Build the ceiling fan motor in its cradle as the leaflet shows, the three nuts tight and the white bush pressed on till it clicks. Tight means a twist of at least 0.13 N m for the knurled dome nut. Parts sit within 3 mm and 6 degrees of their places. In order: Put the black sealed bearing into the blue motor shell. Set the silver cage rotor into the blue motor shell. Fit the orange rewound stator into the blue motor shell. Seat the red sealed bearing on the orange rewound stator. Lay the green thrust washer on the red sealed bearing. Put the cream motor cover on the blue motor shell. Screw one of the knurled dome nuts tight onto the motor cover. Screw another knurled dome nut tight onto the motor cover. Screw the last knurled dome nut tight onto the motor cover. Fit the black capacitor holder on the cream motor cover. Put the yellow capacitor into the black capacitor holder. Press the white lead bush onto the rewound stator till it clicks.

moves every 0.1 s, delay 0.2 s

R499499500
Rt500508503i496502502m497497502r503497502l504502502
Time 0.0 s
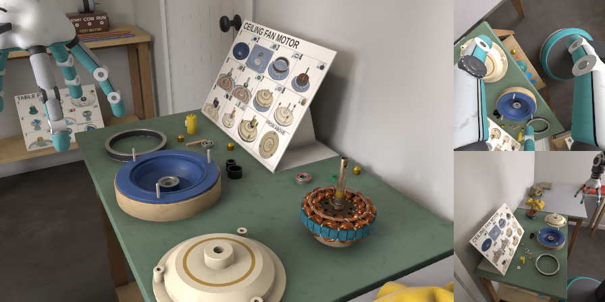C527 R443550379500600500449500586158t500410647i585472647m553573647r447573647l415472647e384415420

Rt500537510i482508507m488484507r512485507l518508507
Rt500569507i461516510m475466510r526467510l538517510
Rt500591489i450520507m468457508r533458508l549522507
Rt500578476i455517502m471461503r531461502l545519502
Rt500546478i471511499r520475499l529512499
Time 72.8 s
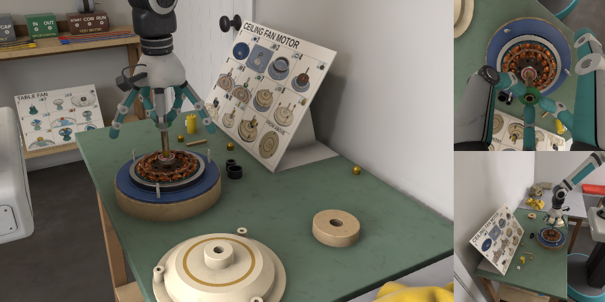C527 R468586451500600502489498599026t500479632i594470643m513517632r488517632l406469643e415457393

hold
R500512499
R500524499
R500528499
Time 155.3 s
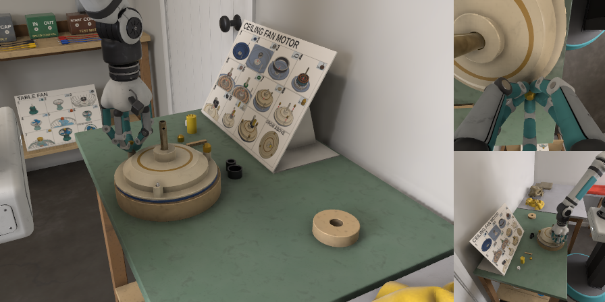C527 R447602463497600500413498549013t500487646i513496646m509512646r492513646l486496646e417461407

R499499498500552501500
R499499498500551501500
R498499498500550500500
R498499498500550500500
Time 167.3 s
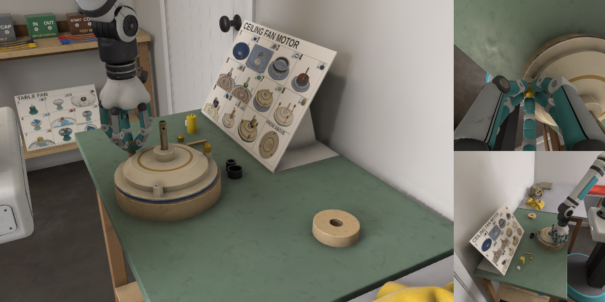C527 R447602464500600500539500408016t500484647i516495646m509514646r491513646l485494646e416460406

R500499499500448500500i501500500m501500500r499501500
R500499499500448501500
R500499499500448501500m500500501
R500499499501447500500r500501501
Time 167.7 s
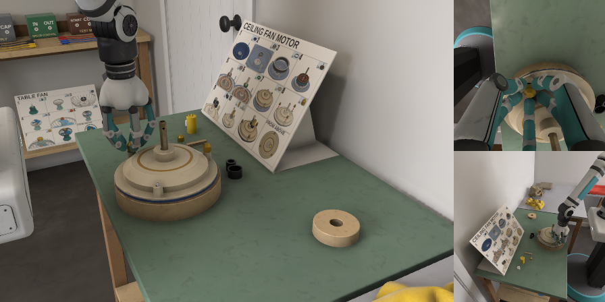C527 R447601464501600500596499472023t500480647i518493646m511516646r489515646l482494646e416460406

R500499499501447500500
R500499498500448500500
R500499499500448500500
R499499499500448500500
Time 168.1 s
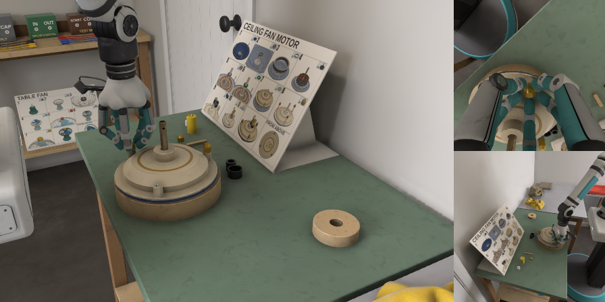C527 R447601464500600500587500549024t500480647i519494646m511516647r489516647l481494646e416460406

R500499499500448500500
R500499499500448500500
R500499499500448500500
R500499499500448500500
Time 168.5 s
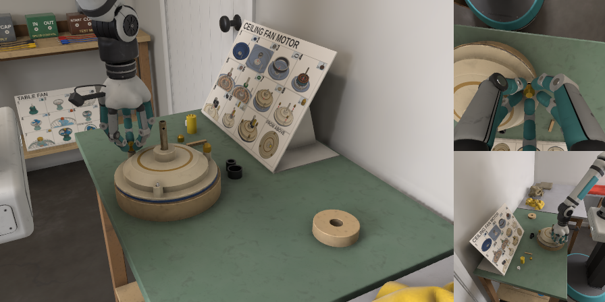C527 R447601464500600500526500597024t500480647i519494646m511516647r489516647l481494646e416460406

R500499499500448500500
R500499499500448500500
R499500499501448500500
R499500499501448500500
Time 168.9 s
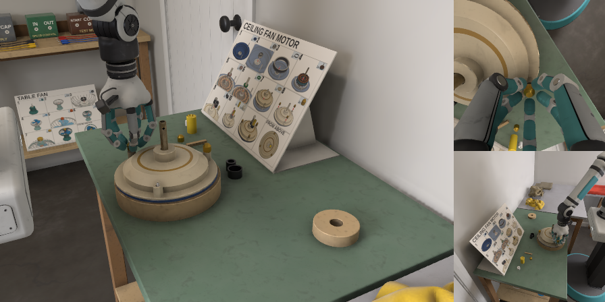C527 R447601464499600500459500591024t500480647i519494646m511516647r489516647l481494646e416460406

R500499498500448499500
R500499498500448499500
R500499499500448500500
R500499499500448500500
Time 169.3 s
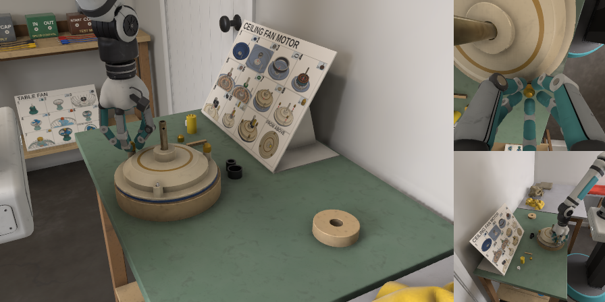C527 R447601463500600500403500525024t500480647i519494646m511516647r489516647l481494646e416460406

R500499499500448500500
R499499499500448500500
R499499499500454500500
R500500498500474500500
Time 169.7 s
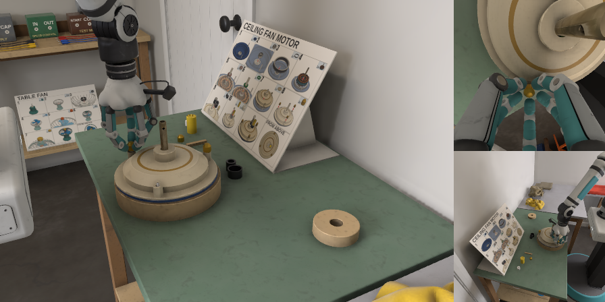C527 R447601464500600500409500458024t500480647i519494646m511516647r489516647l481494646e416460406

R500500498500492500500
R500499499
hold
hold
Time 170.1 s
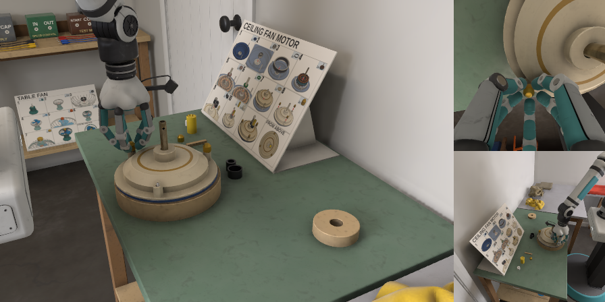C527 R447601463500600499435500424024t500480647i519494646m511516647r489516647l481494646e416460406

R500500499501500500500t500501500m500499500r501498500
R500501499t500504500i497501501m498496500r503496500l504501500
R500501499t500505500m497496500r503495500l504502500
R500501499500504501500t500505500i496502500m497496500r503495499l505502500
R500501499500522501500t500505500i494502500m496495500r504495500l505502500
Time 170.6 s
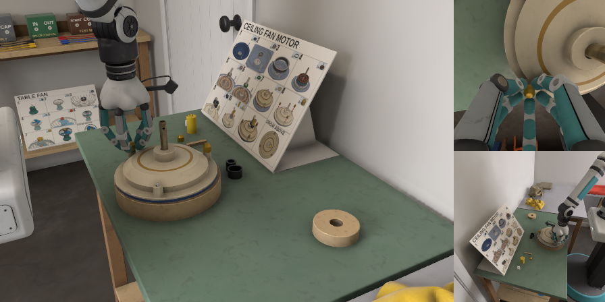C527 R447602464500600500436500424020t500482647i518494647m511515647r490514647l483494647e416460406

R500500499500542500500t500500499i494502500m499499500r501499500l505502500
R500500499500551500500t500502499i498501499m498498499r501497499l502500499
R499500499500553500500t500505497i494503496m495494496r504492495l506501496
R499500499500553500500t500509496i490504493m493490493r506488492l510502493
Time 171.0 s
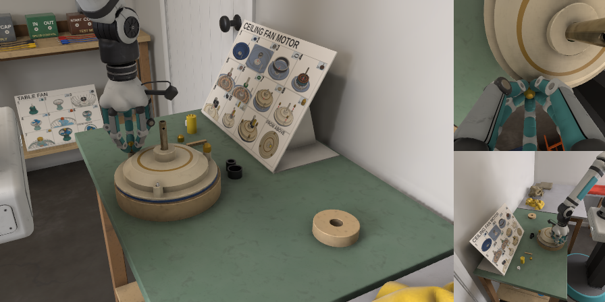C527 R447602464500600500410500457015t500484647i514495648m509512648r492513648l486496648e416460407

R500500499500552500500i489505493m492490493r507488492l511503493
R500500499500552500500t500509496
R500499499500553500500m493492494r506489493
R500499499500553500500
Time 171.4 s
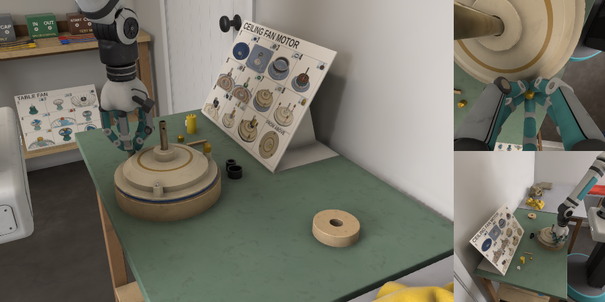C527 R447602464500600500406500535012t500485647i513494647m508511647r493512647l487496646e416460407

R500500499500552501500i491506494
R500500499500552501500
R500499499500553500500
R499499499500553500500
